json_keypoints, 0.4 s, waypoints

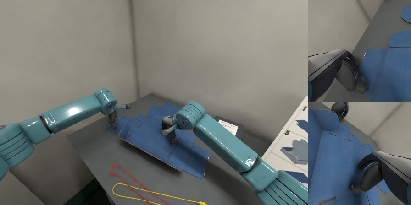R 627 1 817, 1 1 -100, 90 43 1, 62, tips 15 8 124, 21 85 125, 4 85 125. L 689 290 803, -6 -3 -100, -85 -52 7, 25, tips 16 -19 106, 16 -75 108, 6 -43 75. Base. Head 8 31. Camera 218 12 1243, 85 11 -52, 13 -99 0
{"right": {"points": [625.7, 0.3, 937.3, 589.5, -16.4, 816.8, 663.8, 18.5, 817.7], "thumb": [15.1, 8.1, 124.3], "index": [21.3, 85.2, 125.3], "middle": [4.1, 85.2, 125.4]}, "left": {"points": [695.7, 294.0, 923.2, 669.3, 278.5, 805.0, 708.1, 302.0, 802.0], "thumb": [15.8, -18.9, 106.3], "index": [16.2, -75.2, 107.6], "middle": [6.3, -43.4, 74.8]}, "base": [0.0, 0.0, 0.000], "head": [0.135, 0.547]}

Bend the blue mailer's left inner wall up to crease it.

{"right": {"points": [624.8, -1.4, 915.2, 586.2, -19.4, 795.2, 663.3, 16.6, 795.2], "thumb": [16.9, 7.3, 124.3], "middle": [4.1, 89.2, 126.4]}, "left": {"points": [697.7, 292.8, 913.4, 671.2, 276.6, 795.2, 710.1, 300.5, 792.1], "thumb": [15.8, -18.8, 106.2], "index": [15.7, -75.0, 107.5], "middle": [6.4, -43.3, 74.8]}, "base": [-0.3, -0.1, 0.000]}
